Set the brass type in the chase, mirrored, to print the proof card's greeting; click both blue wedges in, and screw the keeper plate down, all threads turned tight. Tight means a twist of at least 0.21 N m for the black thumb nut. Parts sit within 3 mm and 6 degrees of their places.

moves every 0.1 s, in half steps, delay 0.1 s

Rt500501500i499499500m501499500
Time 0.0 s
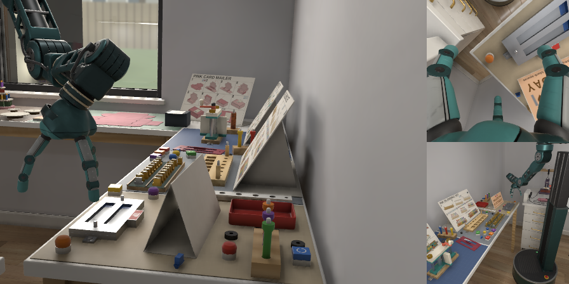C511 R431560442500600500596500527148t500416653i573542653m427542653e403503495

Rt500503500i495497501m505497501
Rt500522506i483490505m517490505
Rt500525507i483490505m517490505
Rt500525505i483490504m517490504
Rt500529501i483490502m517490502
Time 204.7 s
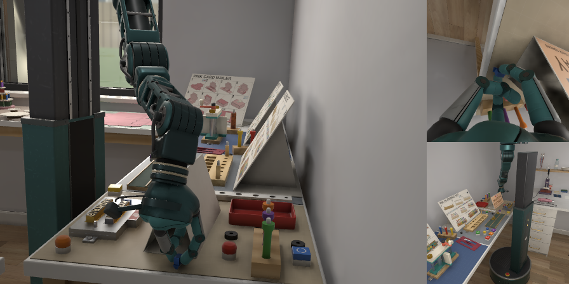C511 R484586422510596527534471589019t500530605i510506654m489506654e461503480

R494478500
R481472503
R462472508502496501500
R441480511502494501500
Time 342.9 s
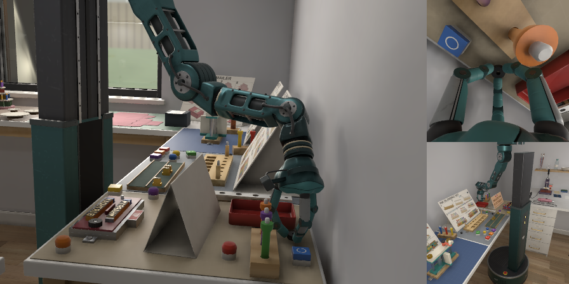C511 R542582454500600500487500599021t500482653i516510652m483510652e484514507

R485386523500520500500
R483380524502522501500
R485386523502522501500
R488398520501520502500
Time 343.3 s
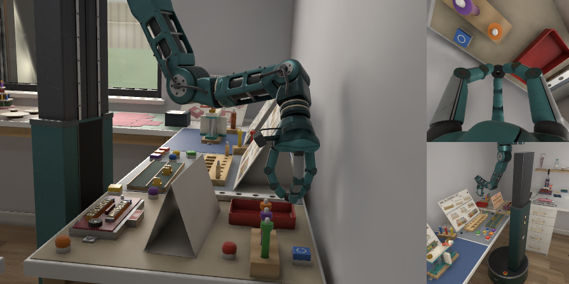C511 R539559458501600500501500600021t500482653i516510652m483510652e483515509

R491420516501516502500
R492440512501510502500
R494462507501506502500
R497476503500504500500
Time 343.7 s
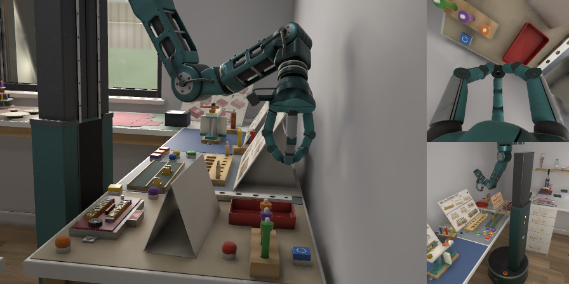C511 R537544461501600500511500599021t500482653i516509652m483510652e486513508

hold
hold
R500500500501500502500
hold
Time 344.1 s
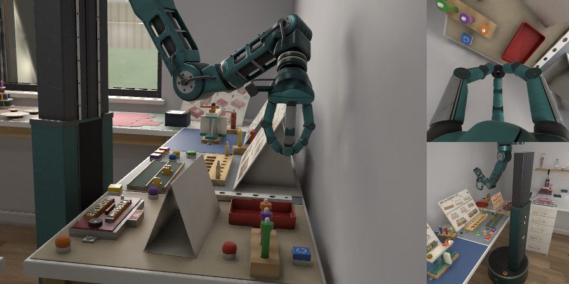C511 R536542462501600500512500599021t500482653i516509652m483510652e487513508

hold
hold
B495500500
B486500500
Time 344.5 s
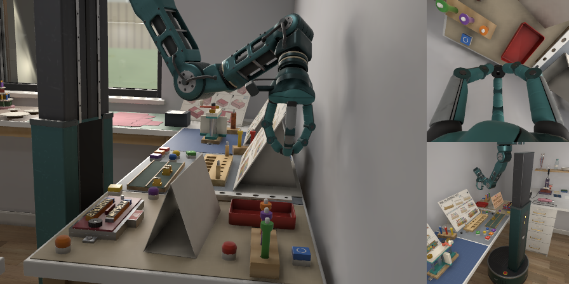C511 R536542462500600500512500599021t500482653i516509652m483510652e486513508

B475500500
B465500499
B455500499
B447500499
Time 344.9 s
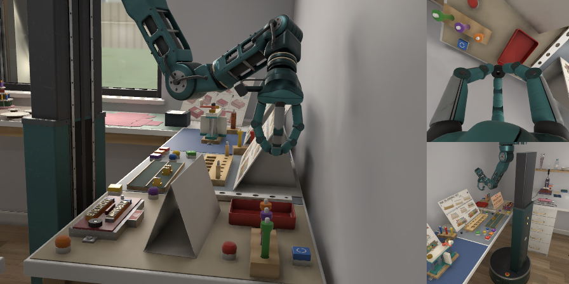C511 R526542465499600501513500599021t500482653i516509652m483510652e474513513

B441500499
Rt500517491i480490489 B435500499
B431500499
B428500499
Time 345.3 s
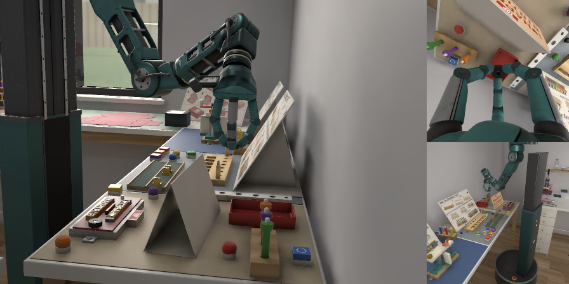C511 R502542473500600500513500599021t500482652i516510652m483510652e449513521

B427500499
B429500499
B431500498
B436500498
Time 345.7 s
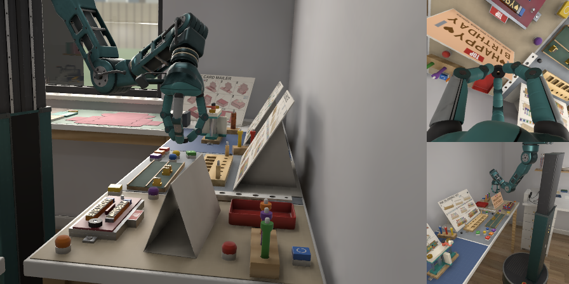C511 R474542484500600500513500599021t500483652i516510652m483510652e421513531

B441500499
B448500499
B456500499
B466500499
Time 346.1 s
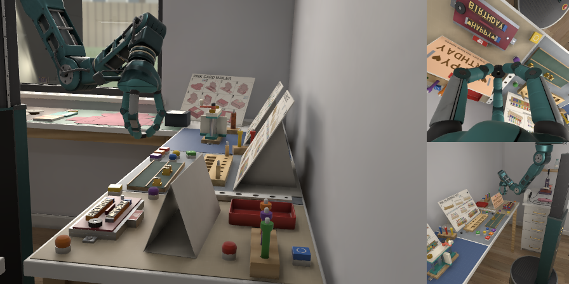C511 R451542491500600500513500599021t500483652i516510652m483510652e400513539

Ri480490489 B476500500
Ri480490489 B486500500
Ri480490489
Ri480490489
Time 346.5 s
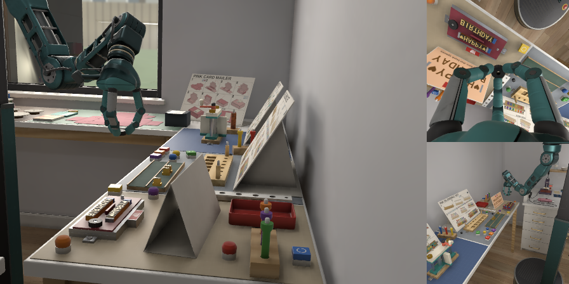C511 R442542494500600500514500599021t500483652i517510652m483510652e394513541

Ri480490489
Ri480490489m520487488
Ri480490489m520487488
Ri480490489m520487488
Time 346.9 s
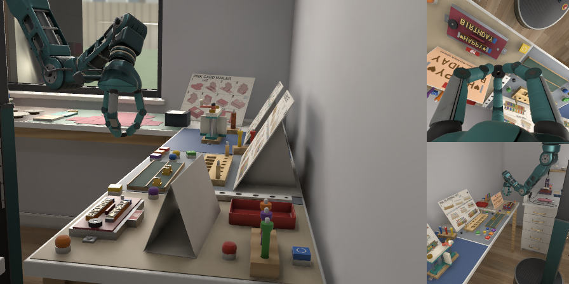C511 R444542494500600500513500599021t500483652i516510652m483510652e394513541

Ri480490489m520487488
Ri480490489m520487488
Ri480490489m520487488
Ri480490489m520487488
